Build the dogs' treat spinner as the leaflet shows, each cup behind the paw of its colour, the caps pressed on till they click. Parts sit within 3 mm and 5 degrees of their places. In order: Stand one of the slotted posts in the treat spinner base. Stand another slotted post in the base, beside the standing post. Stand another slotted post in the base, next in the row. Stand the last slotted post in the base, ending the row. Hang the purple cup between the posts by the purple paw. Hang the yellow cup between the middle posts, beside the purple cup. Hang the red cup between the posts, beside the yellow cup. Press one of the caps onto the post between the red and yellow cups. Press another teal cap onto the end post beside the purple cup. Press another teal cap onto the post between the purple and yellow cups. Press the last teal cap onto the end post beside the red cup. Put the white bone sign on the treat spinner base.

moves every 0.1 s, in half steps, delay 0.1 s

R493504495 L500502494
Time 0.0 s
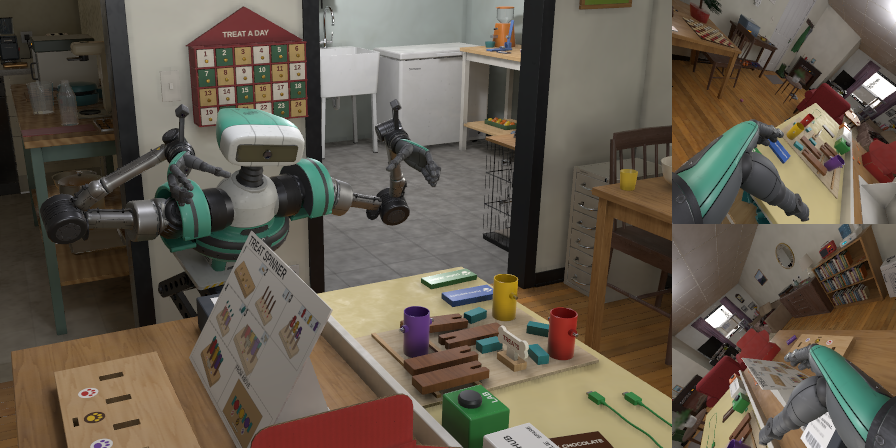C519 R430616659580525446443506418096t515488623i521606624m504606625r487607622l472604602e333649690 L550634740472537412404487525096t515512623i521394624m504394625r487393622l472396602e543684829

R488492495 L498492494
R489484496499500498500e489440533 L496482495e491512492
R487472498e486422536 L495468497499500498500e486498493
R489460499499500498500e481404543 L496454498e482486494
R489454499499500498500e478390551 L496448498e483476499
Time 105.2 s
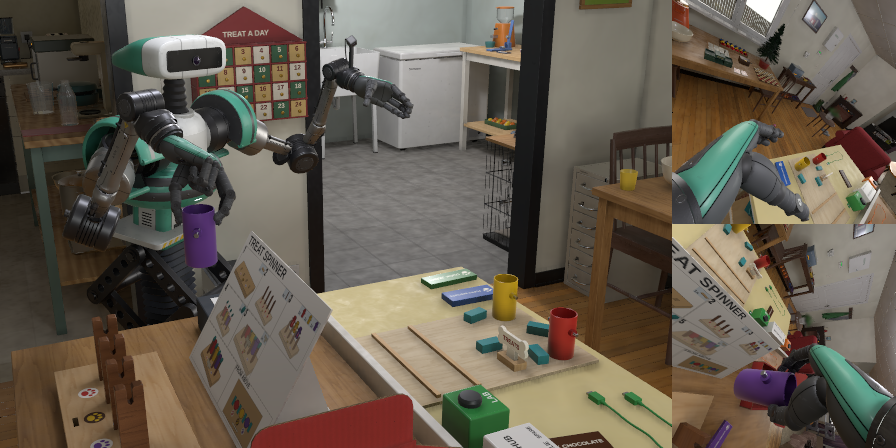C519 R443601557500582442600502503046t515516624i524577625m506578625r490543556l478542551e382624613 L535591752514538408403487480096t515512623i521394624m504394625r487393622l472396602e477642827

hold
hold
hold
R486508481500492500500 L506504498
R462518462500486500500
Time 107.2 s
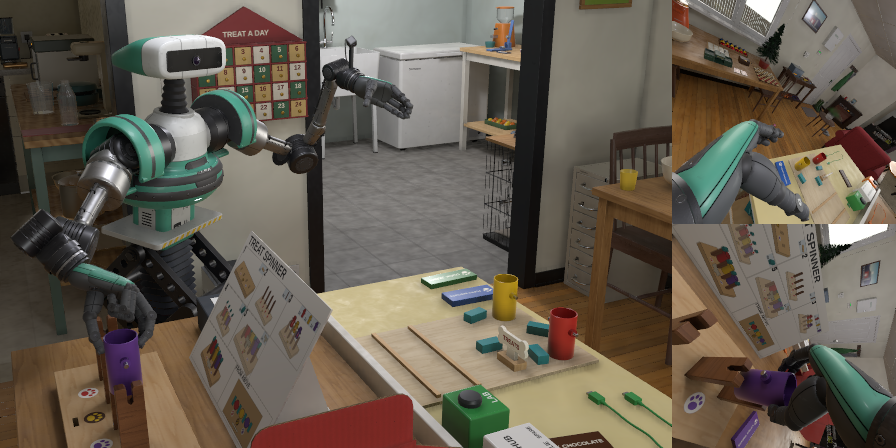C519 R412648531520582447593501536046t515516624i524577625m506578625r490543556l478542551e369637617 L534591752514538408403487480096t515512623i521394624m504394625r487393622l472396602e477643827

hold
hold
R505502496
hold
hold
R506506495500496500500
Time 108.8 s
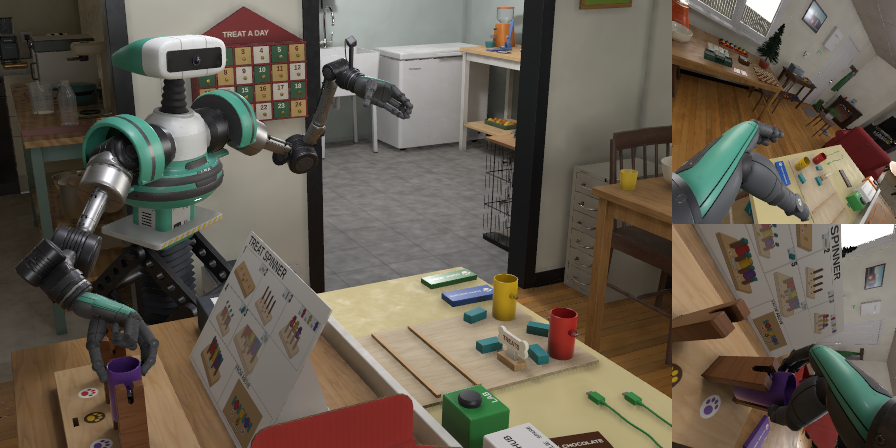C519 R412660531520582447592502538046t515516624i524577625m506578625r490543556l478542551e369642619 L534591752514538408403487480096t515512623i521394624m504394625r487393622l472396602e477643827

R506512495
R506508495
hold
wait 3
R505506496
hold
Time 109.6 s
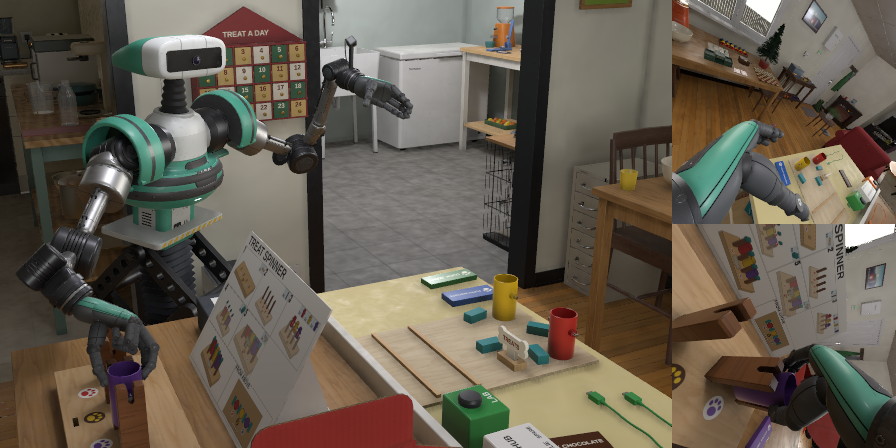C519 R412661531520582447592502538046t515516624i524577625m506578625r490543556l478542551e369643620 L534591752514538408403487480096t515512623i521394624m504394625r487393622l472396602e477643827

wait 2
R506504495t501511499i500495499m500495499
R506502495t501500500i500500501m500499500
Rt500499500i500501500m500501500
R505498493t500499500i500502500m500502500
R505482493t500499500i500502500m500503500
R505460496t500498500i500503500m500503500
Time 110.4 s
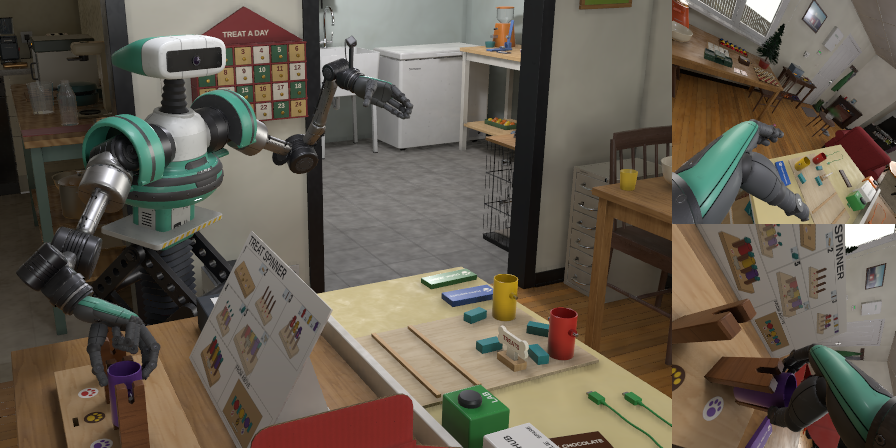C519 R412661532520582447592502538050t514513624i524578626m506579625r490543556l478542551e369643620 L534591752514538408403487480096t515512623i521394624m504394625r487393622l472396602e477643827

R507432499t500493500i500509500m500508500r500498504l500499503
R511410501499498498500t500488500i500513500m500512500
R519398507t501487500i500514500m500512500r500498507l501498506
R525396513e497468487
R529402515500498500500r500500503l500500503
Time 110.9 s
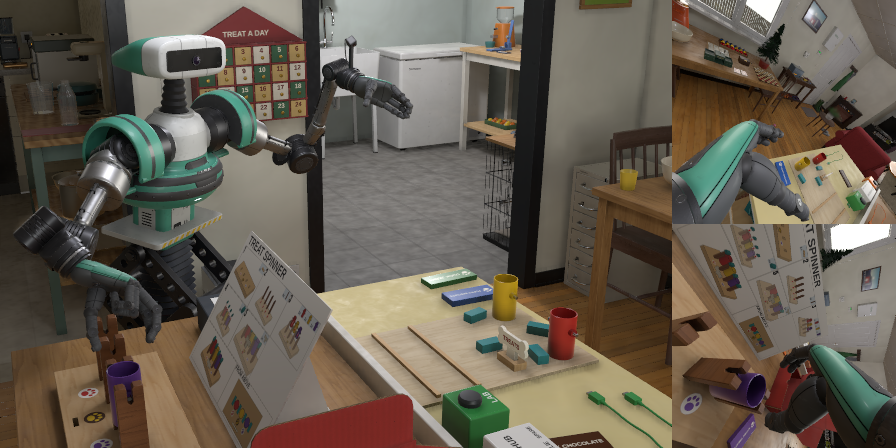C519 R414642533521581446592502539074t514503625i524591626m506592625r490541560l478540554e369636617 L534591752514538408403487480096t515512623i521394624m504394625r487393622l472396602e477643827

R529410515t500499500r500500502l500500502
R525422513502498499500r500500502l500500502
R521438509r500500502
R513464502500498497500r500500502
hold
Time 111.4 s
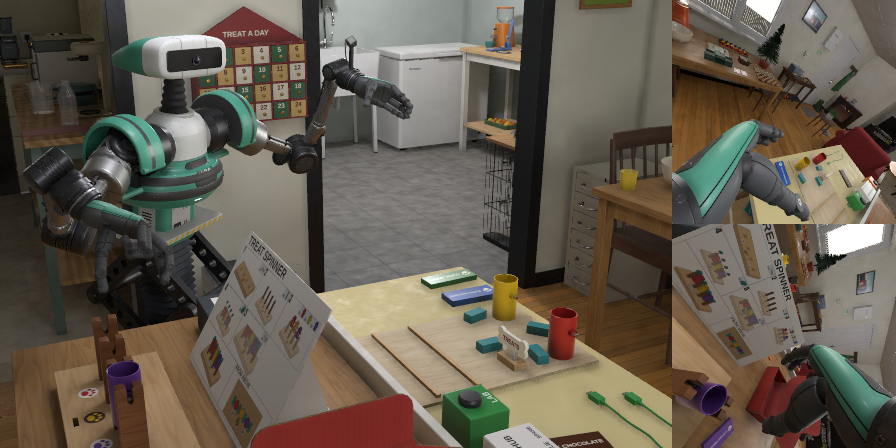C519 R419620538522582446592502540081t515498624i524595626m506595625r490541565l478539559e371626613 L534591752514538408403487480096t515512623i521394624m504394625r487393622l472396602e477643827

R505500493
hold
hold
B503504499
B508511498
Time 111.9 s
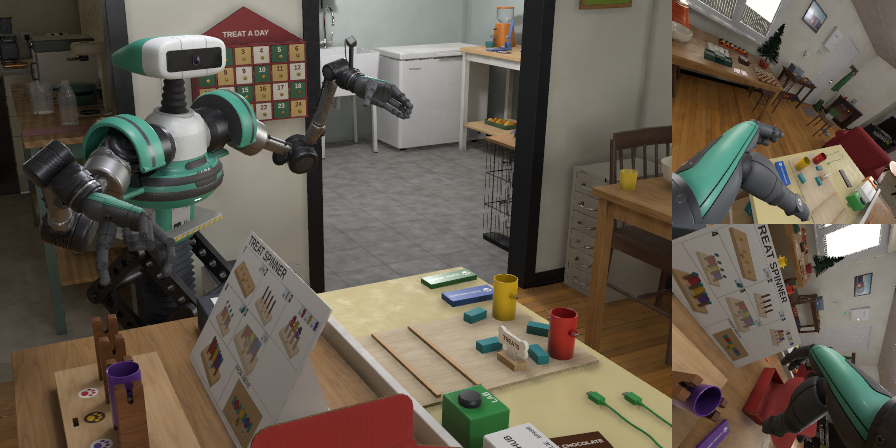C519 R419619538523581446592501540081t515498624i524595626m506595625r490541566l478539559e371626613 L534591752514538408403487480096t515512623i521394624m504394625r487393622l472396602e477643827

B515520497
B520528496
B526535494
B531542492
L507500499500500500500 B535547492
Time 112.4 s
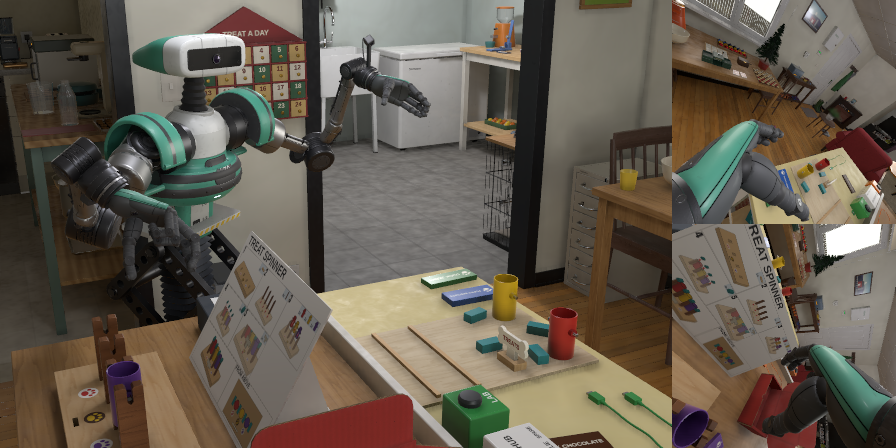C519 R430619545522581446592501539081t515498624i524595626m506595625r490541566l478539559e382626619 L549591756512538408403487482096t515512623i521394624m504394625r487393622l472396602e490643831

B538551491
L507502499 B541554491
B543557490
B545559489
B545558488
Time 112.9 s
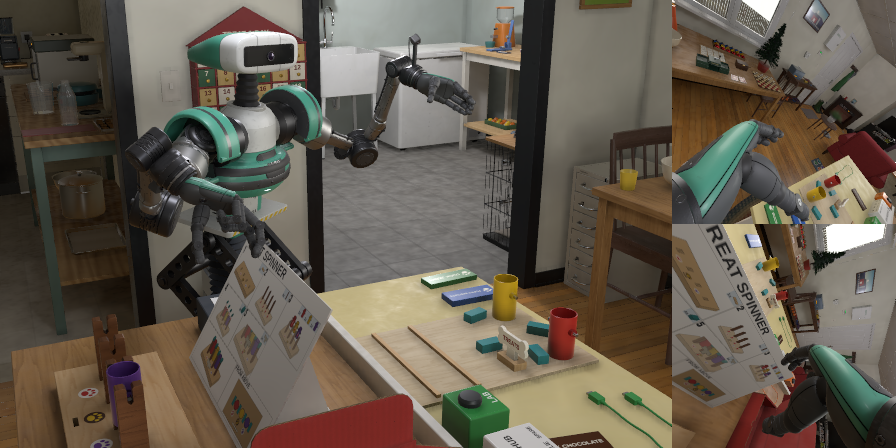C519 R458618560520581445593502536081t515498624i524595626m506595625r490541566l478539559e408626634 L582593768510537408402486484096t515512623i521394624m504394625r487393622l472396602e523642843

B543556489
B540553491
R487506479 B537549492
B533546493
L510504496 B529541494
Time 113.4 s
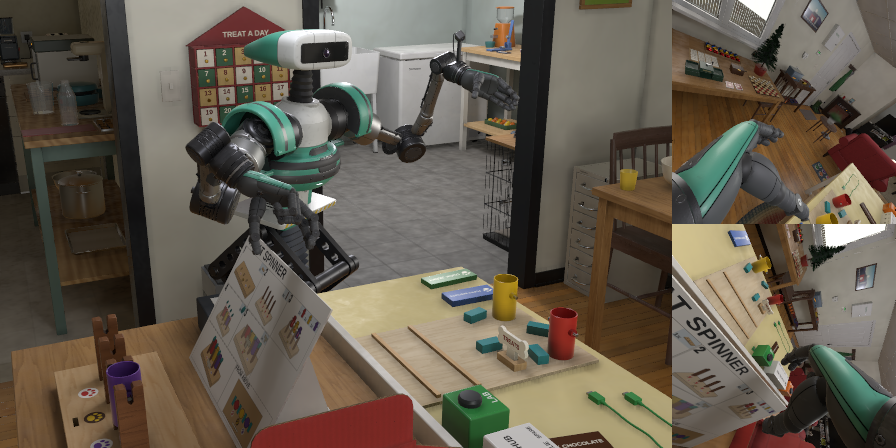C519 R479619571518581445595501532081t515499624i524595626m506595625r490541566l478539559e435625649 L612591774506538408401488488096t515512623i521394624m504394625r487393622l472396602e559640853

R505498490 B524535495
L494494487 B519526496
B513518497
B507509498
hold
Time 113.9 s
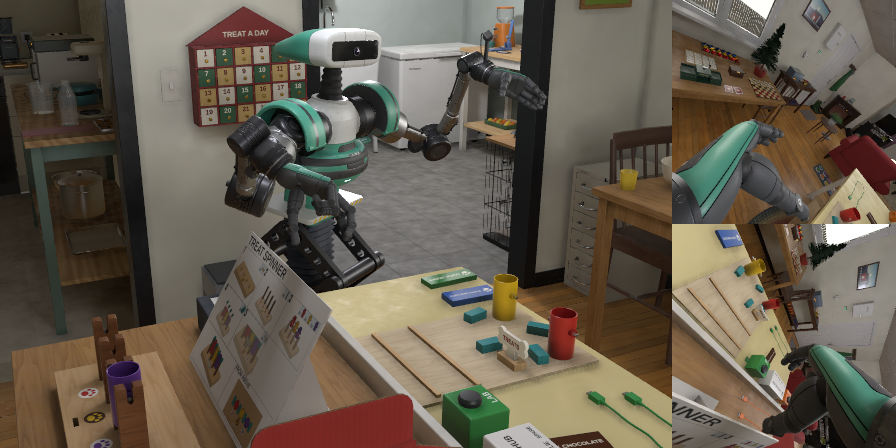C519 R494618578517581444595501531081t515499624i524595626m506595625r490541566l478539559e451624657 L629591779505538407401487490096t515512623i521394624m504394625r487393622l472396602e579640859

hold
hold
hold
hold
hold
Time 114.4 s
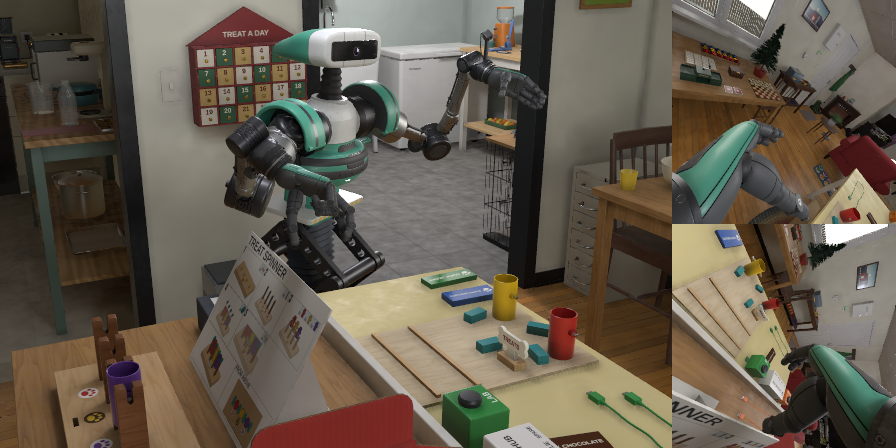C519 R493618578517581444595501531081t515499624i524595626m506595625r490541566l478539559e452624657 L629591779505538407401487490096t515512623i521394624m504394625r487393622l472396602e580640859

hold
hold
R528506511 L501500492
R556512534500498500500 L502500493
R580520553
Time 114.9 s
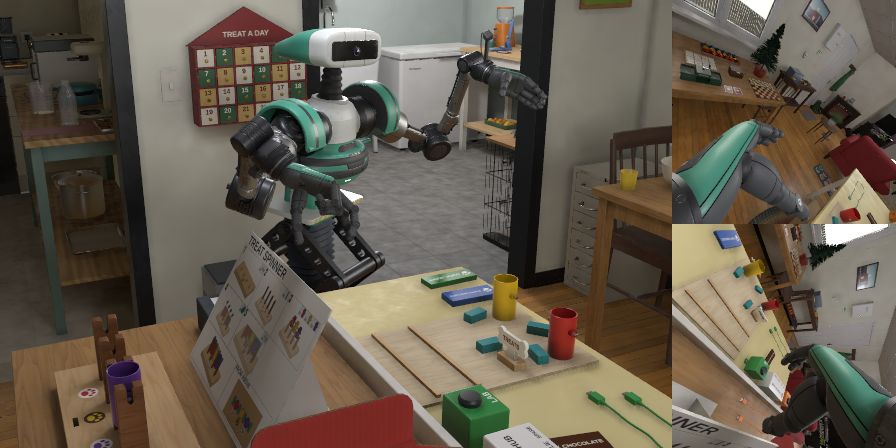C519 R497619580517581444595501531081t515498624i524595626m506595625r490541566l478539559e452626657 L629591779505538407401487490096t515512623i521394624m504394625r487393622l472396602e580640859

R588522559500498500500
R592524563
R592524563502496499500
R593524565
R595526564
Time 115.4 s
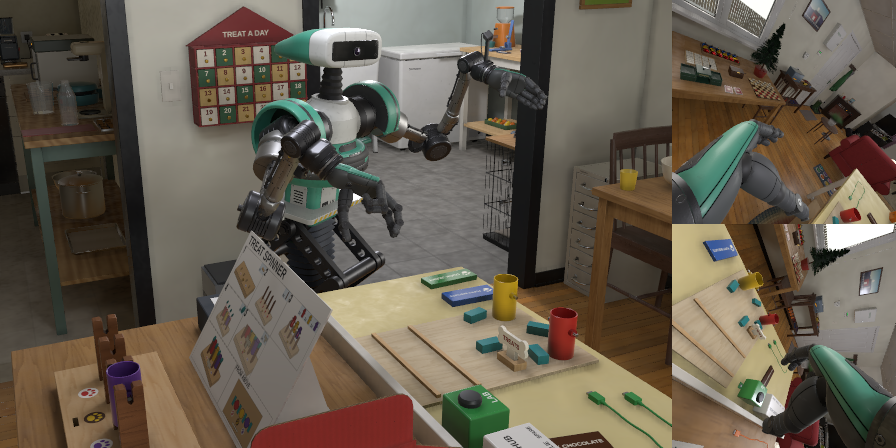C519 R519624597518581444595501533081t515498624i524595626m506595625r490541566l478539559e457640661 L629591779505538407401487490096t515512623i521394624m504394625r487393622l472396602e580640859

R593528565500498500500e531538518
R593528565
R592528563
R592530563
R590532565499498498500
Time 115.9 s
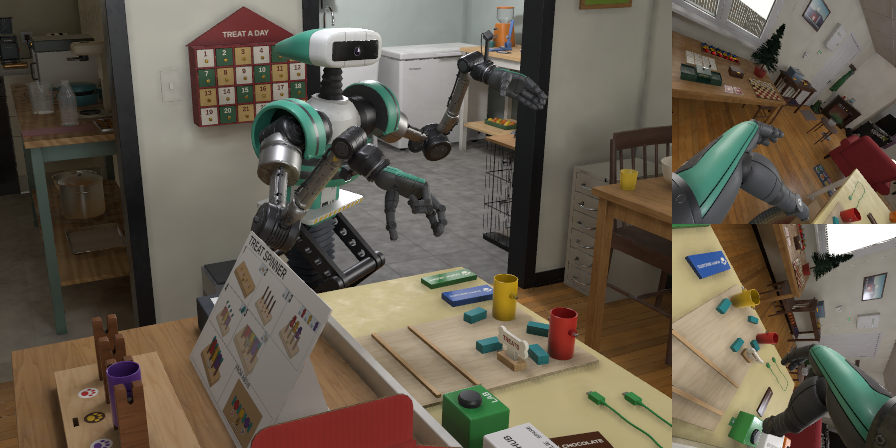C519 R542630615518581444594502533081t515498624i524595626m506595625r490541566l478539559e465648665 L629591779505538407401487490096t515512623i521394624m504394625r487393622l472396602e580640859

R590534565499496498500
R589536563e547520518
R589538563
R589542563
R589544563
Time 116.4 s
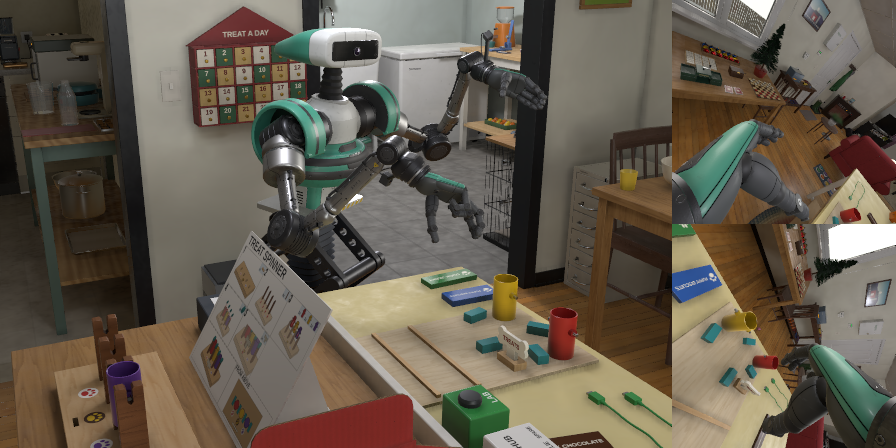C519 R565638633520580444594501535081t515498624i524595626m506595625r490541566l478539559e474653669 L629591779505538407401487490096t515512623i521394624m504394625r487393622l472396602e580640859

R586550560500496500500
R584554560
R580558555
R574564552499498498500
R561566543e533526538
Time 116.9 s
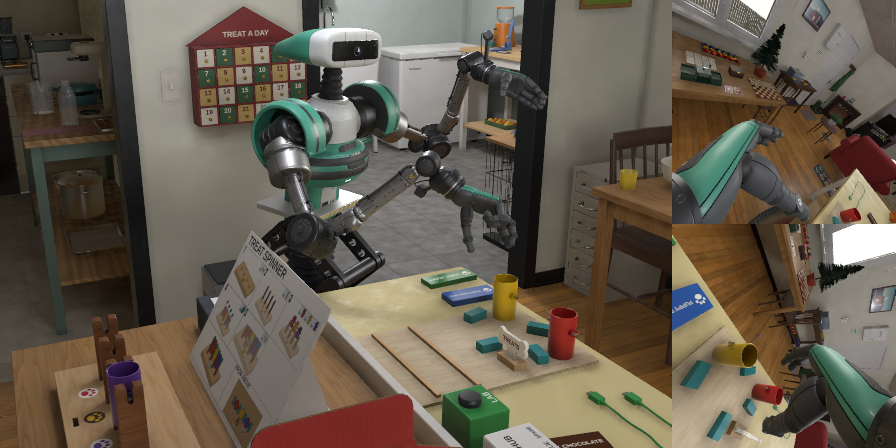C519 R586651649520580444593502536081t515498624i524595626m506595625r490541566l478539559e485657675 L629591779505538407401487490096t515512623i521394624m504394625r487393622l472396602e580640859

R544566533
R528562518
R517554507500498500500
R507536502
hold
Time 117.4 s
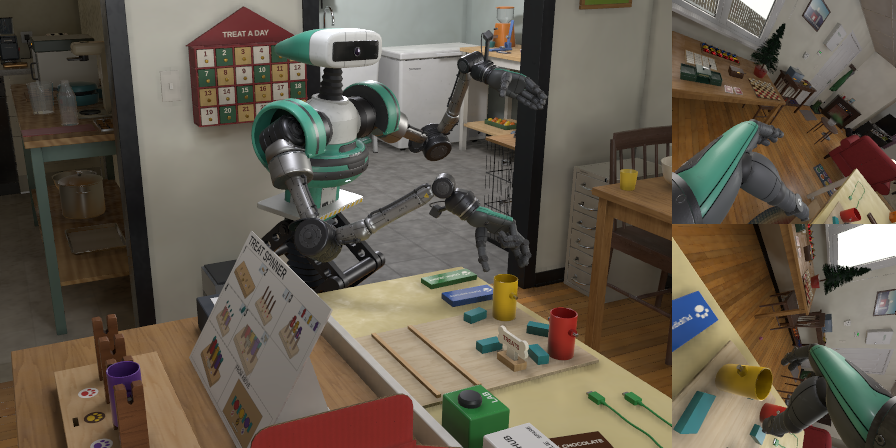C519 R595665656521580444593501537081t515499624i524595626m506595625r490541566l478539559e489662681 L629591779505538407401487490096t515512623i521394624m504394625r487393622l472396602e580640859

hold
R502504496
R502508496t500502500i500499500m500497500
R505518496500496500500t500504500i500497500m500495500
R505530496499494498500t500504500
R506536498499492498500t500504500i500497500m500495500
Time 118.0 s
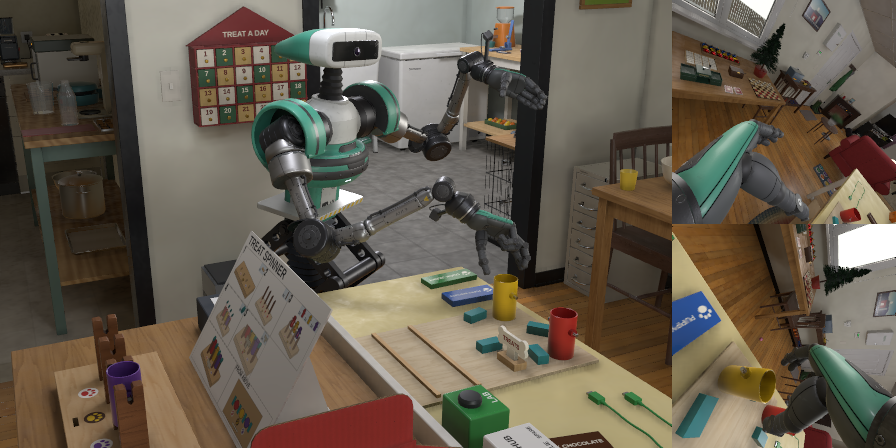C519 R595666656522580444593501538078t515500625i524594626m506592625r490541566l478539559e488662681 L629591779505538407401487490096t515512623i521394624m504394625r487393622l472396602e580640859

R505536496500492500500t500504500i500497500m500495500
R505532496t500504500m500495500
R503530497t500504500i500497500m500495500
R503526497t500504500m500495500
R502522496t500504500i500497500m500495500
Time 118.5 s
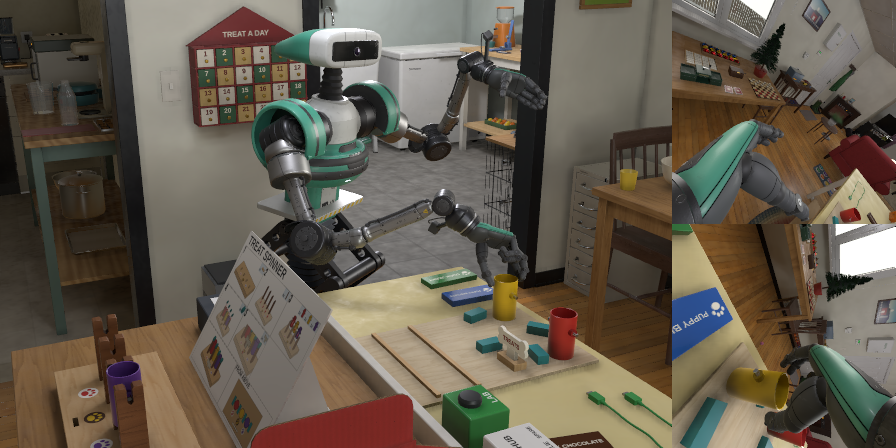C519 R596674656525579444591501542066t515506625i524590626m506585625r490541566l478539559e486664682 L629591779505538407401487490096t515512623i521394624m504394625r487393622l472396602e580640859

R502516496t500504500i500497500m500495500
R500512497t500504500m500495500
Rt500504500i500497500m500495500
R502506496t500504500i500497500m500495500
Rt500499500i500497500m500499500
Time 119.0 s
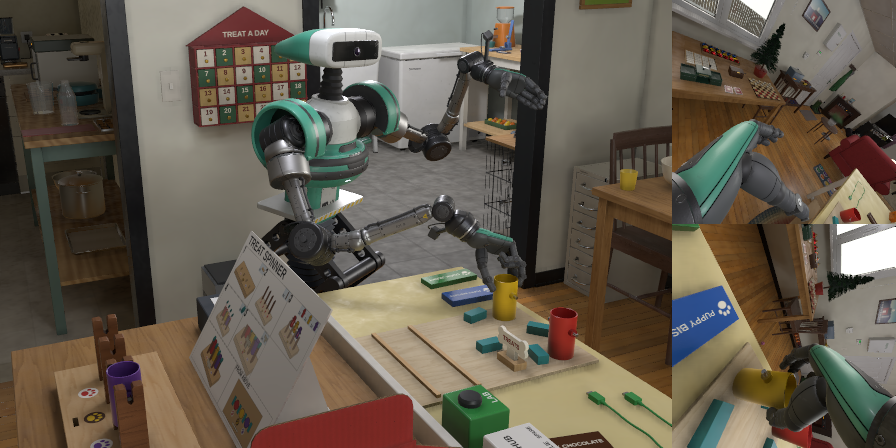C519 R596676656525579445591501542055t515512625i524586626m506577626r490541566l478539559e485664683 L629591779505538407401487490096t515512623i521394624m504394625r487393622l472396602e580640859

Ri500496500
hold
Ri500496500
Ri500495500
R502502499i500495500
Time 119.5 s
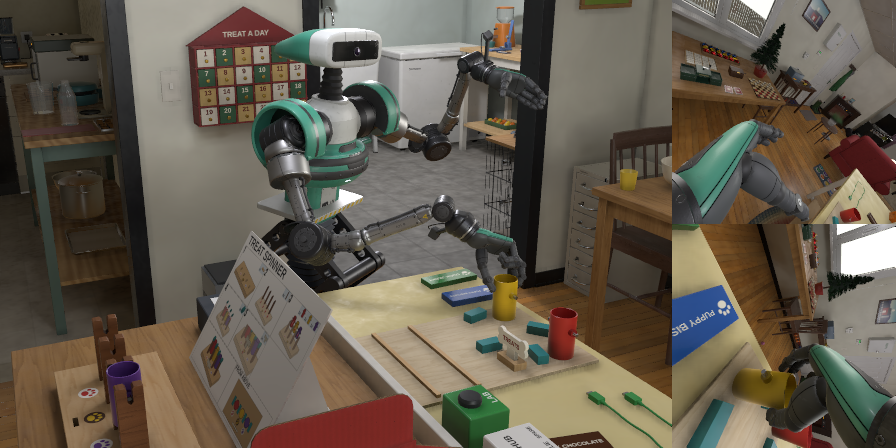C519 R596676656525579444591501542053t515510625i524580626m506577626r490541566l478539559e485664683 L629591779505538407401487490096t515512623i521394624m504394625r487393622l472396602e580640859

R502498499i500494500
R502494496i500493500
R502488496t500501500i500498500
R502480496t500510499i499497499m500496499r500500499
R502474496t501518498i499494498m500492498r500500497l501500498
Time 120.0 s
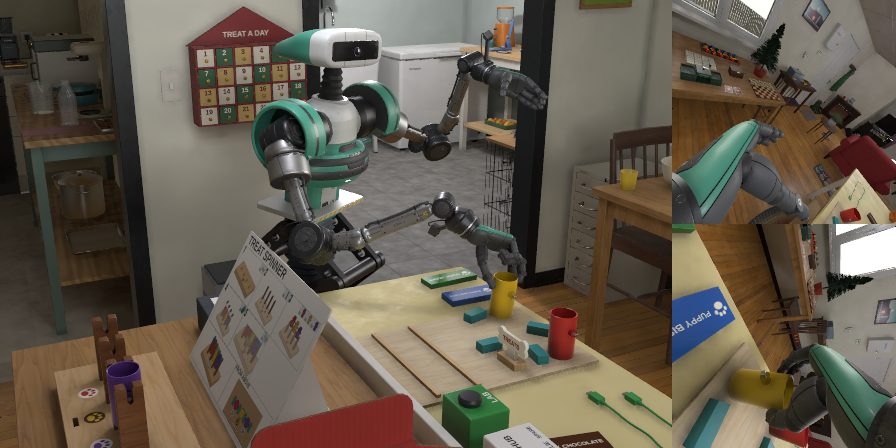C519 R596674656525579444591501542051t515509625i524574626m506577626r490541566l478539559e485664682 L629591779505538407401487490096t515512623i521394624m504394625r487393622l472396602e580640859

R499470496t501523497i499490498m500490497
R485456486500498500500t501520497i499489498r500500497l501501497
R469440474t501521497i499487498m500489497r500500497
R452430460l500500498
R441428453501498502500r500500497l500500498e485480476
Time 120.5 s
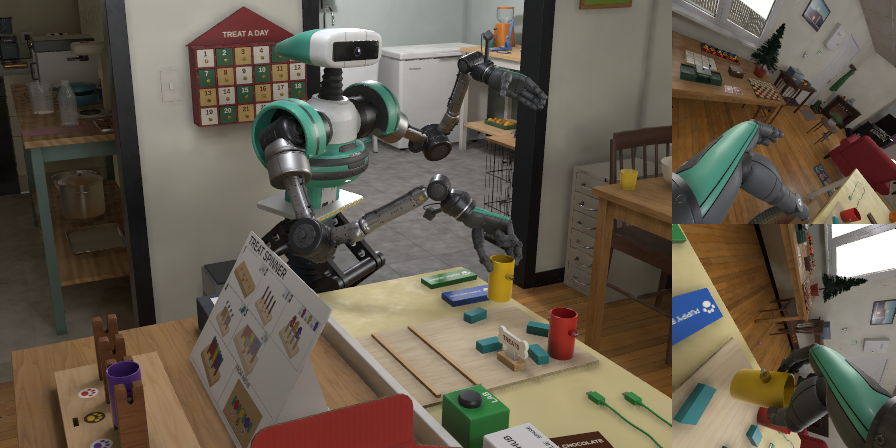C519 R591661653526579444590501543047t515513624i524574626m506575625r490541562l479540556e485661679 L629591779505538407401487490096t515512623i521394624m504394625r487393622l472396602e580640859

R434428448
R433430447t502522497r500501497l500501498
R432432445
R430432444500498500500r500501497l500501498
R429434445
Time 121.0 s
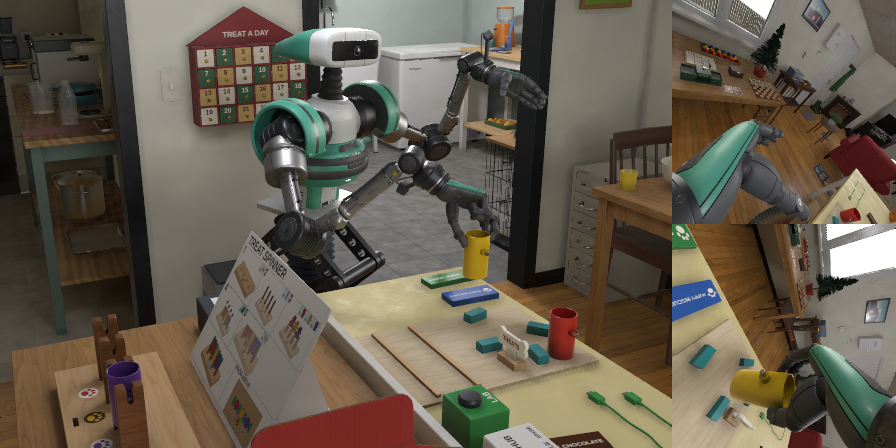C519 R574642641526579445590501544047t515512624i524574626m506574625r490541558l478541553e478655671 L629591779505537407401487490096t515512623i521394624m504394625r487393622l472396602e580640859

R428434444501498502500
R429434445r499501499l500501499
R429436442e489464475
R429438442
R429436442500498500500
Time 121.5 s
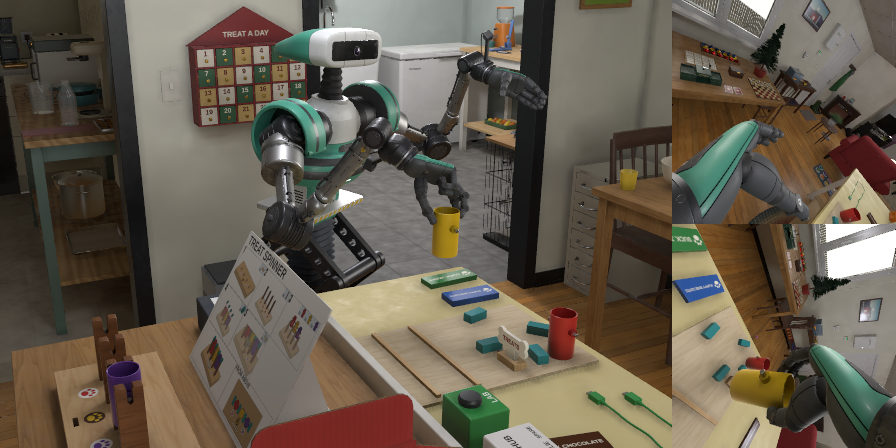C519 R555625628527579445589501545047t515512624i524574626m506574625r490542556l478542551e472647665 L629591779505537407401487490096t515512623i521394624m504394625r487393622l472396602e580640859

R428434444
R429436445
R433440447501500502500
R438444450e480446480
R446450456500498500500e472446482
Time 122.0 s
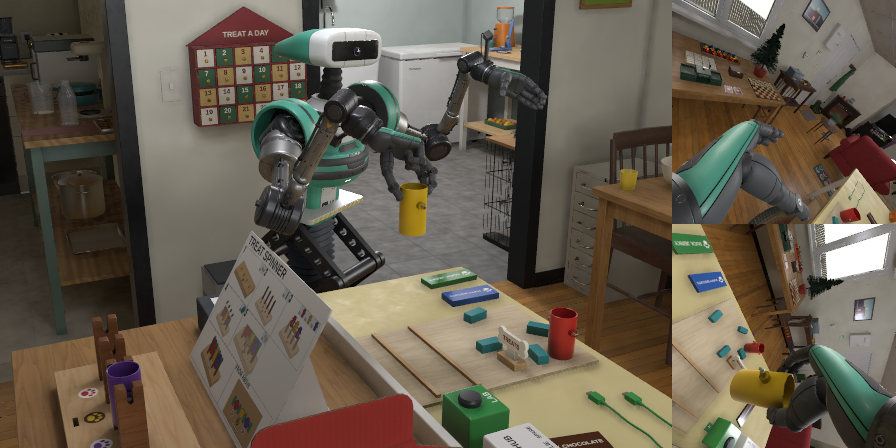C519 R537608615528579446589500546047t515512624i524574626m506574625r490542556l478542551e467636659 L629591779505537407401487490096t515512623i521394624m504394625r487393622l472396602e580640859

R457458463e475454487
R476476476
R492492488
hold
hold
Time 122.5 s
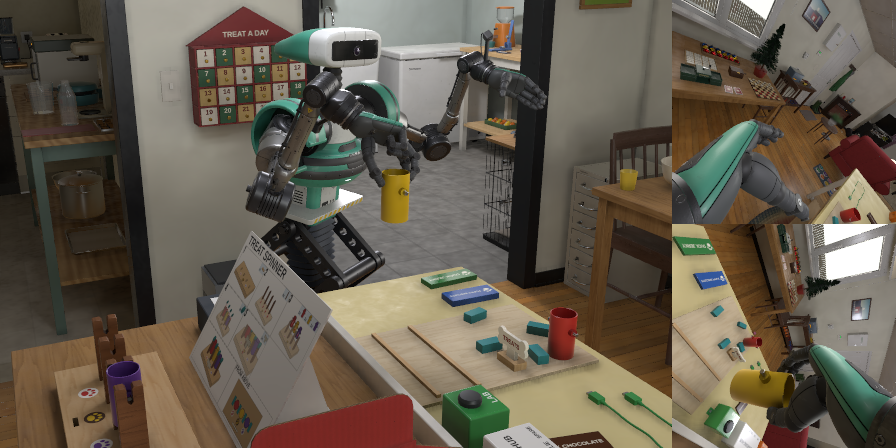C519 R529601609528579446588501547047t515512624i524574626m506574625r490542556l478542551e463627656 L629591779505538407401487490096t515512623i521394624m504394625r487393622l472396602e580640859

hold
hold
R502502493
R501500492
hold
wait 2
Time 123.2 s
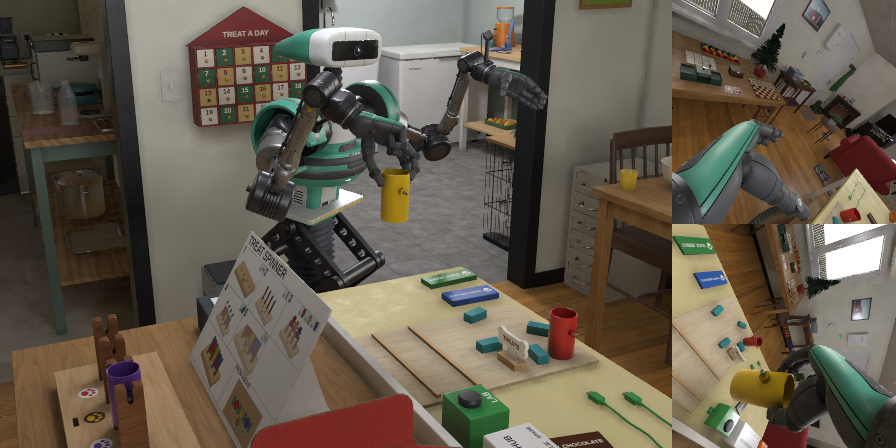C519 R529600609528579446588501547047t515512624i524574626m506574625r490542556l478542551e463627656 L629591779505538407401487490096t515512623i521394624m504394625r487393622l472396602e580640859

B499498500
B496494498
B492486496
B487479495
R494504490502500499500 B483471493
B480466492
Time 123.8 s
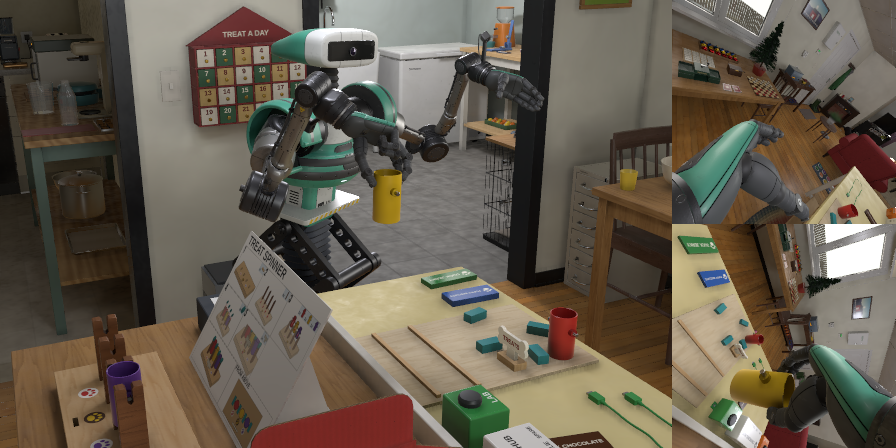C519 R524600607527579445589501546047t515512624i524574626m506574625r490542556l478542551e457627654 L625592776504537407401487491096t515512623i521394624m504394625r487393622l472396602e576640856

B477461490
B474458490
B473455488
B473454488
B473454488
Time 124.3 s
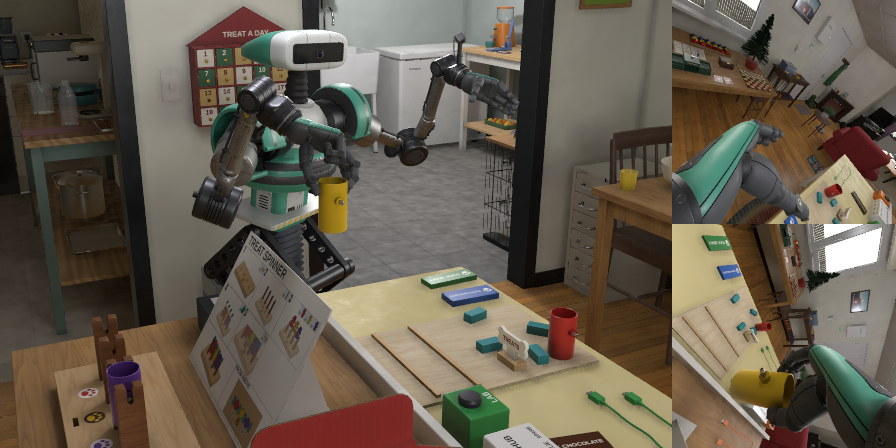C519 R496601595526579445590501543047t515512624i524574626m506574625r490542556l478542551e431627645 L603592761501537407401487494096t515512623i521394624m504394625r487393622l472396602e557640843

B473455489
B475458490
B478460488
B482463488
B485471492
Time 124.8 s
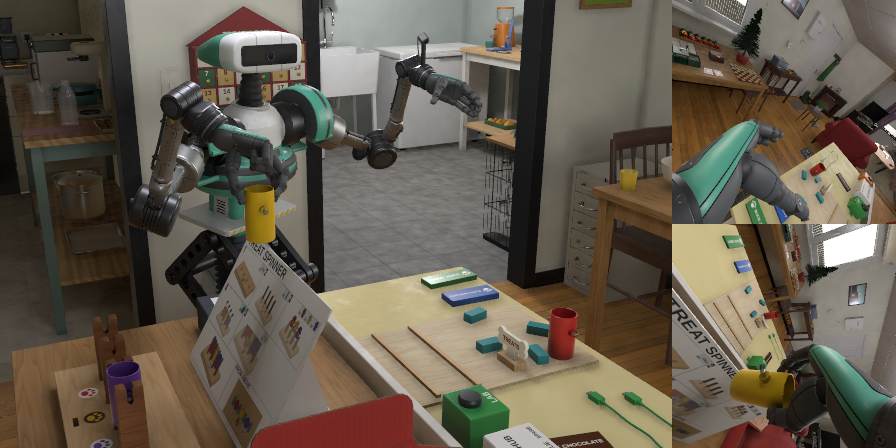C519 R462600584524579444592499539047t515512624i524574626m506574625r490542556l478542551e405627636 L575589745498538407401489498096t515512623i521394624m504394625r487393622l472396602e536641830

L533516501 B489481497
B493491499
R505494503 B496498500
hold
hold
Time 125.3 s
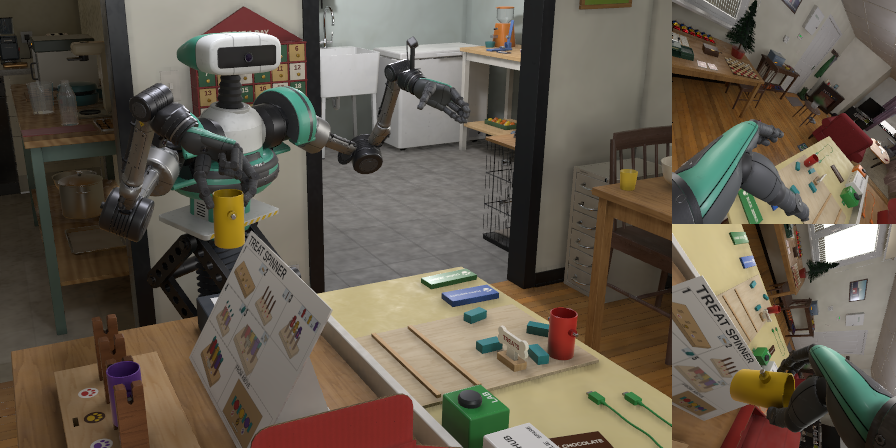C519 R453601579523579443593500538047t515512624i524574626m506574625r490542556l478542551e394627632 L568591739496538407401487499096t515512623i521394624m504394625r487393622l472396602e527643823

Rt503522496i498488497m500491498r500501500
hold
hold
hold
hold
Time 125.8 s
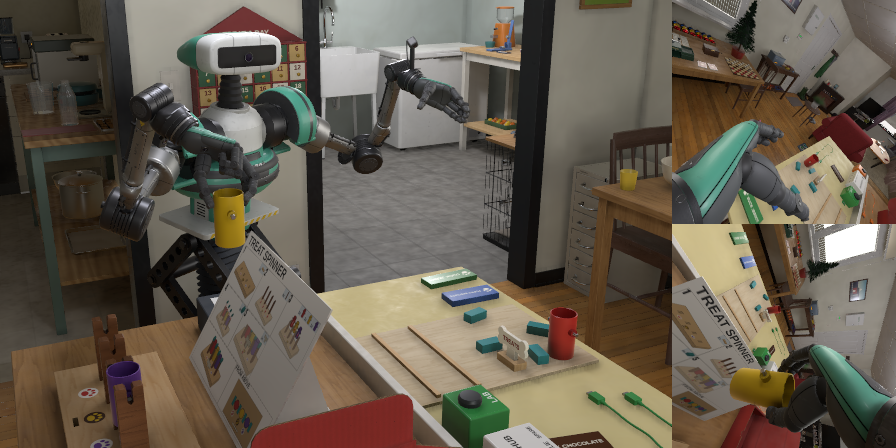C519 R453601579523579443593501538047t517513624i524574625m506574625r490543556l478542551e394627632 L568591739496538408401487499096t515512623i521394624m504394625r487393622l472396602e527643823

hold
R500502494t500522497 L505504496
R479508481e451494505
R451512465500498500500e434492509 L503502497500500500500
R428520451 L502498496
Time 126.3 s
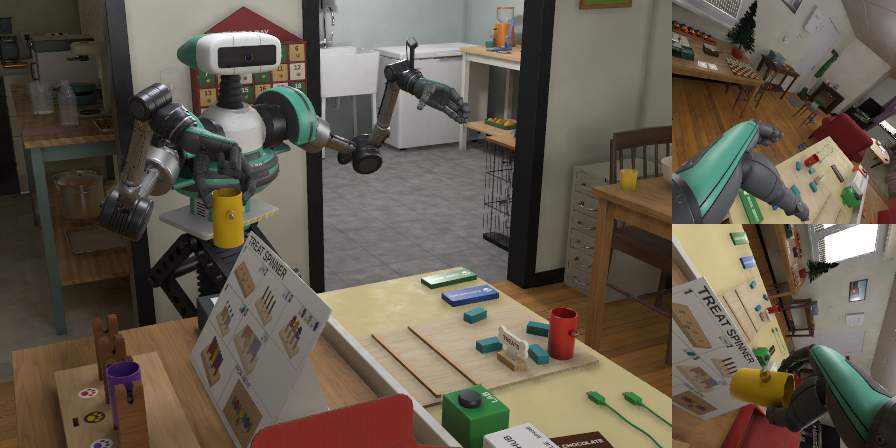C519 R451601579523579443593501538047t516513624i524574625m506574625r490543556l478542551e392626633 L569592739496538407401487499096t515512623i521394624m504394625r487393622l472396602e527643823

R418524444502498499500
R414532440
R414534440
R418540442500498500500
R419544443
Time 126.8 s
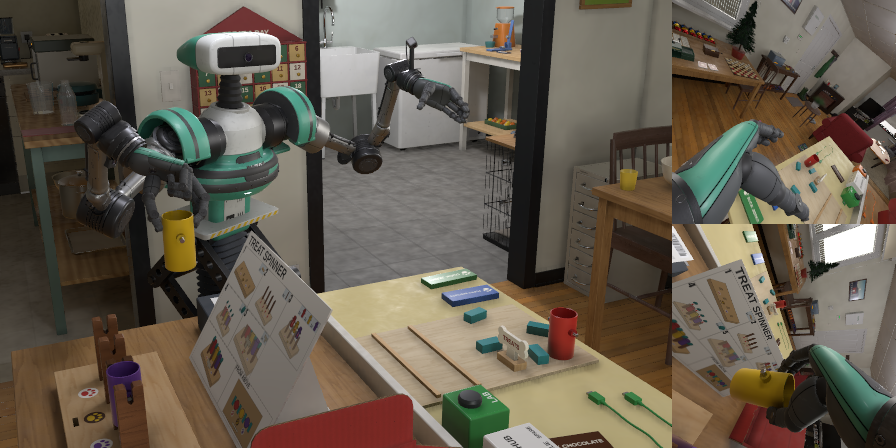C519 R430608566524579444592500539047t516512624i524574625m506574625r490543556l478542551e382625635 L568592739496538408401488499096t515512623i521394624m504394625r487393622l472396602e527643823

R420554445501498502500
R424560446
R436574450
R448584458502500499500
R468592469
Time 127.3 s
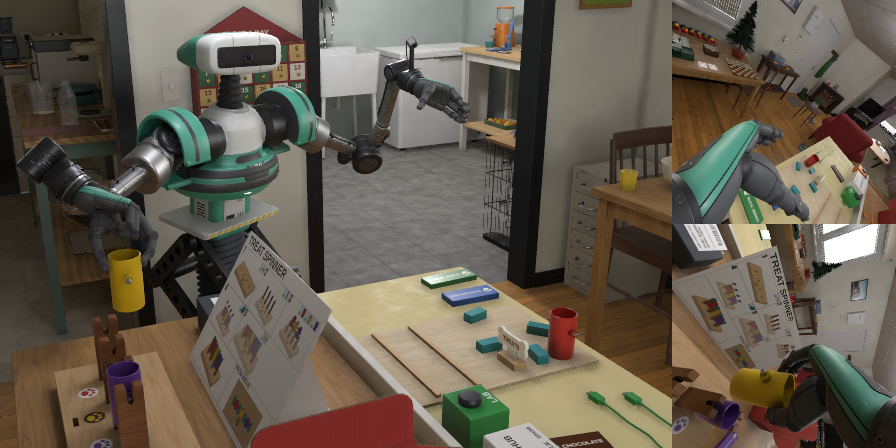C519 R409622554525580445591499541047t516512624i524574625m506574625r490543556l478542551e377624636 L568592739496538408401488499096t515512623i521394624m504394625r487393622l472396602e527643823

R485594479501498502500
R497588487
R501576492
R503562492
R503548492
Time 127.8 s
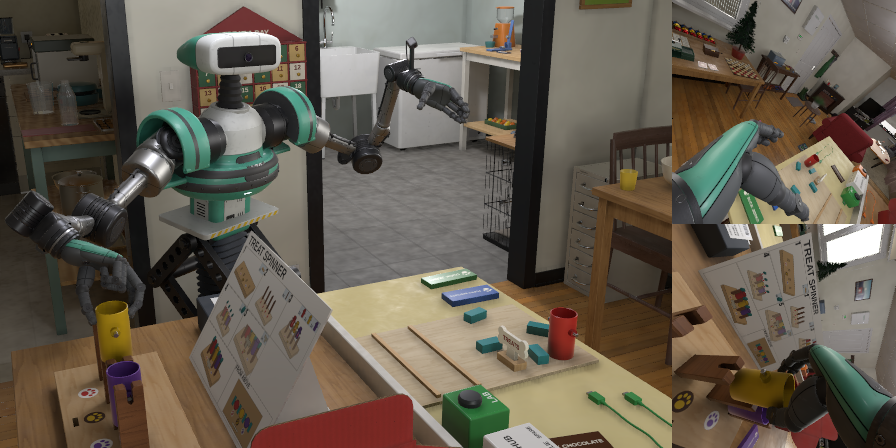C519 R404644551526580446591499541047t516512624i524574625m506574625r490543556l478542551e377633639 L568592739496538408401488499096t515512623i521394624m504394625r487393622l472396602e527643823

R505528493
R503512495
hold
hold
hold
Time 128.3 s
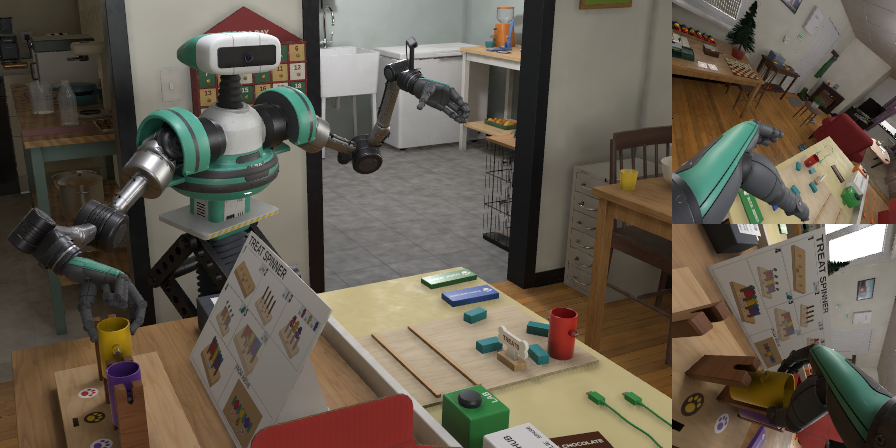C519 R404651552525580446591499541047t516512624i524574625m506574625r490543556l478542551e377636640 L568592739496538408401488499096t515512623i521394624m504394625r487393622l472396602e527643823

hold
R505502493
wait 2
R503502495
Rt500522497i499488498
hold
R503504492500496500500
R502508490500492500500
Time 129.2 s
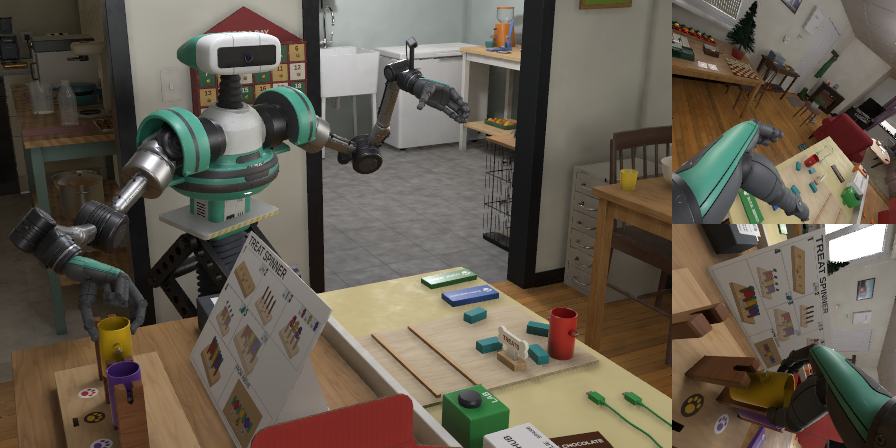C519 R404650552525580446591499541047t515513624i524574625m506575625r490543556l478542551e377636640 L568592739496538408401488499096t515512623i521394624m504394625r487393622l472396602e527643823

R499512490500492500500
R501520492
R502524490500498500500
R503524492
R503524492
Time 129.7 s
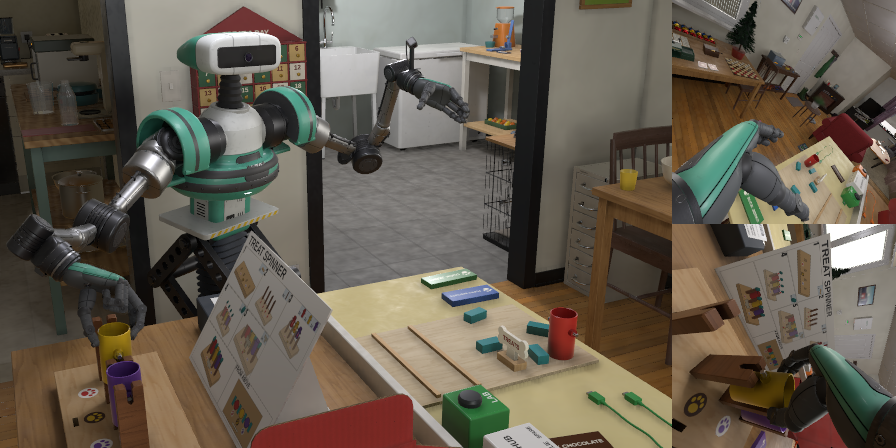C519 R404654552528580446589499545047t514513624i524574626m506575625r490543556l478542551e378635639 L568592739496538408401488499096t515512623i521394624m504394625r487393622l472396602e527643823

R503528492
R503528492500500500500
R503526492
R503520492
R503516492t502522497
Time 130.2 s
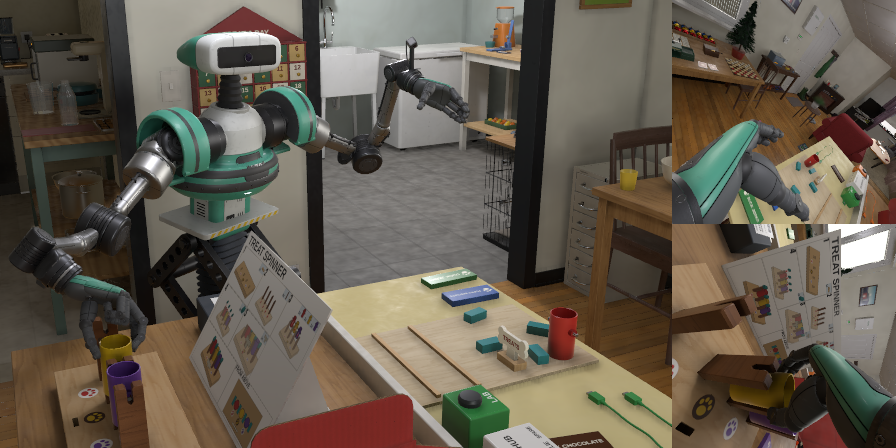C519 R404659551528580446589500545047t514512624i524574626m506575625r490543556l478542551e378638640 L568592739496538408401488499096t515512623i521394624m504394625r487393622l472396602e527643823

hold
R502508493
hold
R503506492
hold
